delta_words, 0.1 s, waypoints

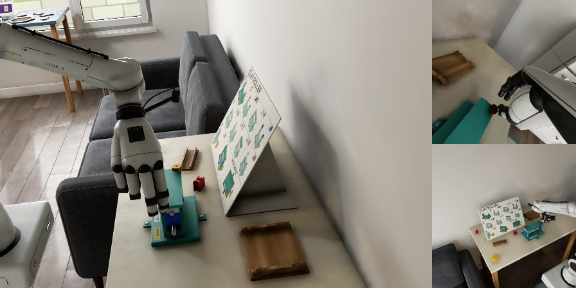R -183 594 908, 1 100 -5, 24 -6 -97, 20, tips 19 52 174, 34 93 178, 9 93 178, -14 57 94, -30 55 85. Base. Camera 730, -3 45 89, 100 8 0

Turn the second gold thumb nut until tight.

R right 4 away 13 tipaway 1 tipleft 2 open 12t498487502i500501500m500500500r500500500l500500500 B500500500
